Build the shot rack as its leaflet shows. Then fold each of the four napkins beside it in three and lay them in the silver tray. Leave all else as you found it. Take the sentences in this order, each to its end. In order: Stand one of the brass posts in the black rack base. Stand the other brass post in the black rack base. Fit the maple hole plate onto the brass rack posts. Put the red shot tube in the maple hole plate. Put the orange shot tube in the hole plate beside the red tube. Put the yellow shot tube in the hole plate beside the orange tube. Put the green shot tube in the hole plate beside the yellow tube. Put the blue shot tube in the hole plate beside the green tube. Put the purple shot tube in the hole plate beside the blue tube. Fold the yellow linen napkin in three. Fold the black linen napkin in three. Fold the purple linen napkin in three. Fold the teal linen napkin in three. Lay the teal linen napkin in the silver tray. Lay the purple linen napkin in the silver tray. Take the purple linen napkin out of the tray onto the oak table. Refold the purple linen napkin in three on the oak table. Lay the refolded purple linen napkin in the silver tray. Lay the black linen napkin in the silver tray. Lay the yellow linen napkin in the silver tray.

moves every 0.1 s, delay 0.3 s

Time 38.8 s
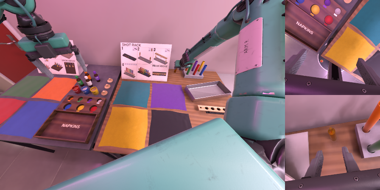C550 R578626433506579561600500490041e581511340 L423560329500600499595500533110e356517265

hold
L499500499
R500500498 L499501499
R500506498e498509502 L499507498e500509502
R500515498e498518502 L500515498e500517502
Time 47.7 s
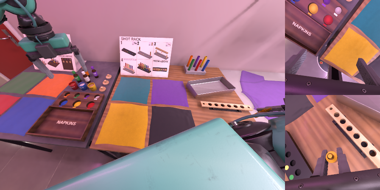C550 R639605307450579536558499582019e621485258 L423560329500600499595500533110e355518266

R526509460500490499500e514516495
R526510460500491499500e513517497
R521514462500493499500e514518496
R513520465500495500500
R505521472
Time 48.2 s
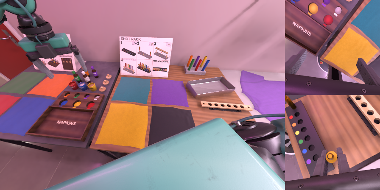C550 R654610283445579525541500591019e628493253 L423560330500600499595500533110e355518266

R501518481
R499510489
R499503495
hold
hold
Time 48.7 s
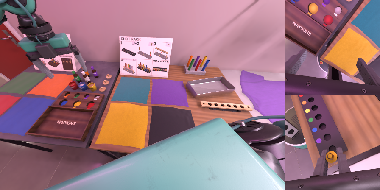C550 R658620268443579522536500593019e634501250 L423560330500600499595500533110e355518266

hold
R500499499
hold
R500499500
hold
R500499499
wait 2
